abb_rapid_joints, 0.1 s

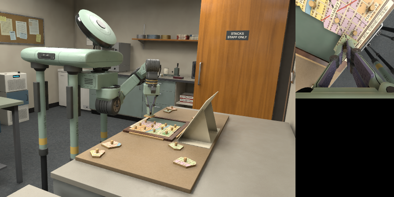R joints -91 108 49 136 47 101 3, 459 57 82, 0 -1 -100, -86 -51 0, 8. Torso joints 600. Base. Camera 950 -1096 403, -40 90 -20, 91 41 4
MoveAbsJ [-91.5,108.5,49.5,136.5,47.1,100.7,3.0], vmax, fine, tool0;
g_MoveTo 7.9;
Set_torso [600.3];
Set_base [0.0,0.0,0.0];

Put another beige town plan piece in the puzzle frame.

MoveAbsJ [-95.4,106.9,51.0,138.5,49.4,100.5,1.8], vmax, fine, tool0;
g_MoveTo 0.2;
